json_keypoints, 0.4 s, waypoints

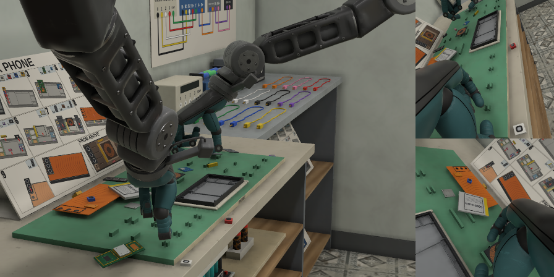R 167 -137 69, -3 5 -100, 87 49 0, 21, tips 17 22 106, 17 72 107, 6 44 75, -10 40 67. L 74 192 42, -5 -2 -100, -42 91 0, 12, tips 17 -28 106, 17 -65 108, 6 -44 74, -10 -41 66. Base. Camera -336 1023 419, 37 -90 -24, -93 -38 -1
{"right": {"points": [170.5, -142.4, 189.1, 148.9, -147.0, 69.4, 184.8, -126.6, 69.3], "thumb": [16.7, 21.5, 106.4], "index": [16.9, 71.9, 107.0], "middle": [5.9, 43.8, 74.6], "ring": [-9.9, 40.3, 66.6]}, "left": {"points": [79.6, 194.1, 161.3, 66.9, 206.0, 41.6, 80.3, 177.3, 41.5], "thumb": [17.0, -27.6, 106.2], "index": [17.5, -64.9, 107.6], "middle": [6.0, -43.6, 74.2], "ring": [-9.8, -40.5, 65.9]}, "base": [0.0, 0.0, 0.000]}

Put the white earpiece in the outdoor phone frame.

{"right": {"points": [170.5, -142.6, 189.2, 148.5, -147.5, 69.4, 185.0, -126.7, 69.3], "thumb": [16.9, 21.5, 106.5], "index": [16.8, 72.0, 107.1], "middle": [6.0, 43.8, 74.1], "ring": [-9.8, 39.8, 66.1]}, "left": {"points": [46.7, 213.4, 146.5, 37.1, 223.6, 26.8, 42.1, 200.1, 26.7], "thumb": [18.0, -31.1, 105.0], "index": [18.6, -61.2, 106.5], "middle": [6.0, -43.9, 74.2], "ring": [-9.8, -39.5, 65.9]}, "base": [0.0, -0.4, 0.000]}
